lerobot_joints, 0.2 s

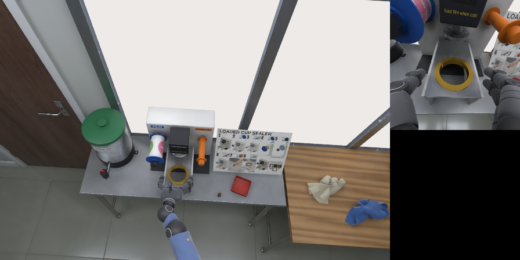R joints 4 62 -29 111 -4 -43 155, 781 -496 166, 82 -9 -56, -5 -100 8, 133, tips 0 -79 177, 15 75 178, -15 78 178. Torso joints 923. Base. Camera 289 -586 1550, 50 1 -86, 6 -100 3
{"j1.pos": 3.9, "j2.pos": 61.5, "j3.pos": -29.1, "j4.pos": 111.2, "j5.pos": -4.2, "j6.pos": -43.0, "j7.pos": 155.1, "grip.pos": 87, "thumb_x.pos": 0.0, "thumb_y.pos": -78.6, "thumb_z.pos": 177.0, "index_x.pos": 15.2, "index_y.pos": 74.8, "index_z.pos": 178.1, "middle_x.pos": -15.2, "middle_y.pos": 78.1, "middle_z.pos": 178.1, "t1.pos": 922.6, "forward.pos": 0.0, "left.pos": 0.0, "turn_left.pos": 0.0}

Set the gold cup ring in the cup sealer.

{"j1.pos": -1.0, "j2.pos": 66.5, "j3.pos": -27.1, "j4.pos": 116.6, "j5.pos": -3.6, "j6.pos": -43.7, "j7.pos": 158.8, "grip.pos": 85, "thumb_x.pos": 0.0, "thumb_y.pos": -77.2, "thumb_z.pos": 177.0, "index_x.pos": 15.2, "index_y.pos": 75.5, "index_z.pos": 177.9, "middle_x.pos": -15.2, "middle_y.pos": 76.0, "middle_z.pos": 178.4, "t1.pos": 922.3, "forward.pos": 0.1, "left.pos": 0.0, "turn_left.pos": 0.0}
